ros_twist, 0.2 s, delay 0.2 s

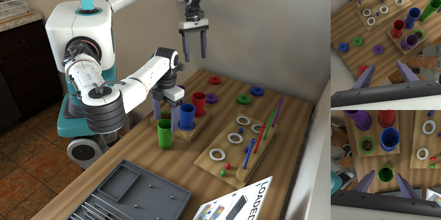R 309 -295 974, 0 0 -100, 55 -83 1, 80. L 508 54 1049, 8 -25 -97, -95 -31 0, 80. Base. Camera 194 -978 1578, 13 77 -62, 99 -16 1

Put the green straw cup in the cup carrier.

right_twist: {linear: {x: -0.001, y: -0.001, z: -0.017}, angular: {x: 0.04, y: 0.01, z: 0.00}}
right_gripper: {position: 0.080}
left_twist: {linear: {x: 0.000, y: 0.000, z: 0.000}, angular: {x: 0.00, y: 0.00, z: 0.00}}
left_gripper: {position: 0.080}
cmd_vel: {linear: {x: 0.000, y: 0.000}, angular: {z: 0.00}}
